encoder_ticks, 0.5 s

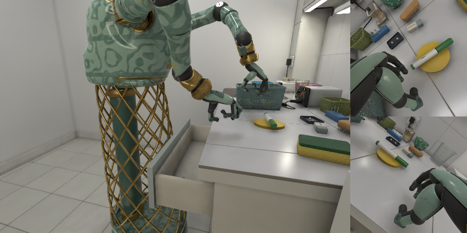R joints 93 48 30 131 -15 59 -43, 350 -142 787, 15 23 -96, 98 6 17, 21, tips 13 16 91, 14 62 91, 5 37 62. L joints 111 7 42 90 92 39 -88, 435 31 844, -28 -16 -95, -95 -11 30, 20, tips 13 -16 90, 14 -63 91, 6 -36 62. Torso joints 665. Camera 359 -691 957, -28 92 -28, 96 29 -1
3106,2589,2387,3534,1879,2718,1563,21,13,16,91,14,62,91,5,37,62,3313,2133,2532,3069,3093,2494,1042,20,13,-16,90,14,-63,91,6,-36,62,665

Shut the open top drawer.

2832,2737,2254,3563,1412,2925,1591,21,13,16,91,14,62,91,5,37,62,3312,2133,2532,3066,3094,2494,1040,21,13,-16,91,14,-63,91,6,-37,62,665
